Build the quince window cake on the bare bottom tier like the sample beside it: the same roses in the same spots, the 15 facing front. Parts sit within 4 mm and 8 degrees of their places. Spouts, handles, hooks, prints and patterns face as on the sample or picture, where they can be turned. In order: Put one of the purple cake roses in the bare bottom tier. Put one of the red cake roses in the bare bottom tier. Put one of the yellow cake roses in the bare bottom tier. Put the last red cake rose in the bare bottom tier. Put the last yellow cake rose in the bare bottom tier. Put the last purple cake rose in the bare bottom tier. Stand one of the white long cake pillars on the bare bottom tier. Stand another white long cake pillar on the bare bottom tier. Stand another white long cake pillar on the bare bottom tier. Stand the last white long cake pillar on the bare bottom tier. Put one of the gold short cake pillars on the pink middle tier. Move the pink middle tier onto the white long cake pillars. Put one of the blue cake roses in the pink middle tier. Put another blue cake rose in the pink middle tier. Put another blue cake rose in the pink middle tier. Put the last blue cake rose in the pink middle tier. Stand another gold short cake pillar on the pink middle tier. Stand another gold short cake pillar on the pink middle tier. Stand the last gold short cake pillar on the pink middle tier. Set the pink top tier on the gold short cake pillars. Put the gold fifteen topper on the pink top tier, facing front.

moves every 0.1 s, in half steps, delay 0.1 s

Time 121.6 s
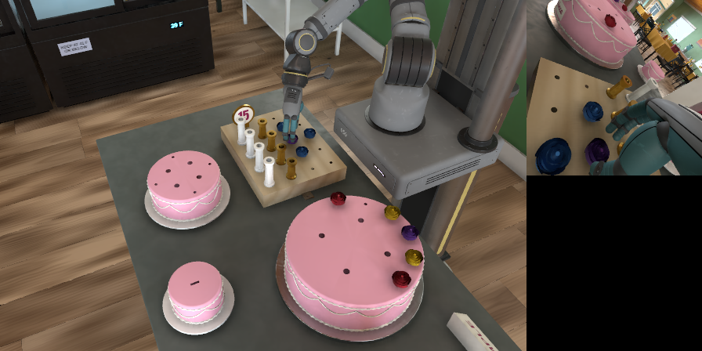C545 R513682473500600500469500405032t513517604i520562606m505562606e579604536

R501520498t500505500i500494500m500494500
Rt500504500i500494500m500494500
Rt500499500i500493500m500499500
Rt500503499i500498499m500498499
Rt501510498i499497498m500496498
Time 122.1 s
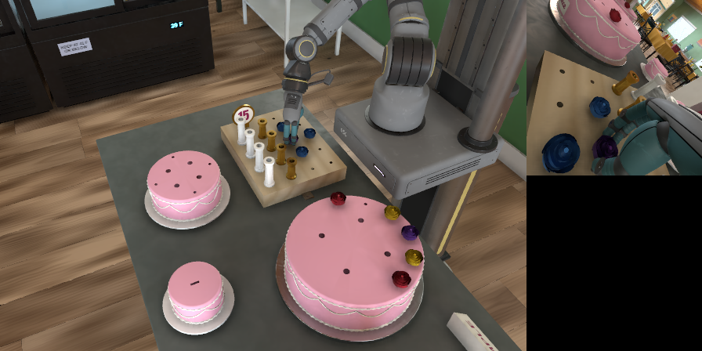C545 R513685473500600500469500405026t513518605i520555606m505558606e578604536

R498498499t501514497i499496498m500495498
R498488499t501511498i499496499
R498476499
R498460499
R499448497
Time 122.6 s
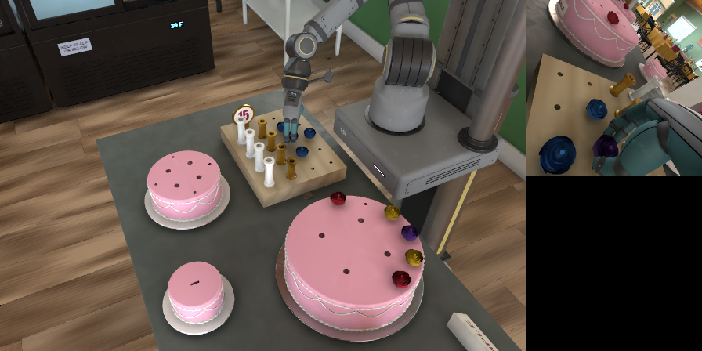C545 R513681473500600500469500405024t513520604i520556605m506558605e580603535

R500434480500494500500
R501428459500488500500
R504432427498482499500e468488494
R511444402498478499500t501512497i500494498m500494498e443482490
R522458387498474499500t501513497e429478484
